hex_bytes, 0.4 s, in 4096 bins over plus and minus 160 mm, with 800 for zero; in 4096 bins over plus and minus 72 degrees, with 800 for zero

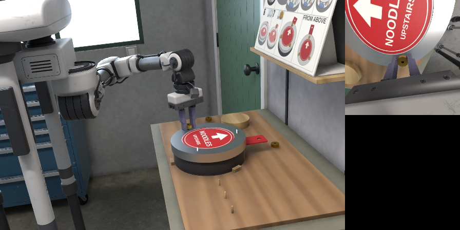R 9 462 1114, 2 100 -2, -83 0 -55, 25. Base. Camera 564, -3 35 94, 100 10 0

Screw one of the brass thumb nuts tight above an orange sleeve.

8038097F57EC7FBD44FE2800800800
